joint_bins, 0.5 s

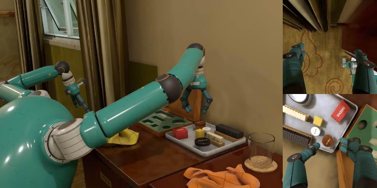R joints 143 49 -84 55 106 -103 -79, 651 -143 104, 0 1 -100, -47 88 1, 51, tips 0 -35 145, 12 33 146, -12 33 146. L joints 146 141 -87 139 -79 88 -60, 358 421 42, 33 0 -94, 1 -100 0, 126, tips 0 75 145, 12 -74 147, -12 -74 147. Torso joints 241. Base. Camera -139 -1131 520, 46 85 -26, 87 -50 -7

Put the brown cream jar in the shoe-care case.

125 120 118 113 129 136 107 125 128 128 128 128 128 128 128 128 128 128 128 128 128 128 128 128 255 128 128 128 128 128 128 128 128 128 128 128 128 128
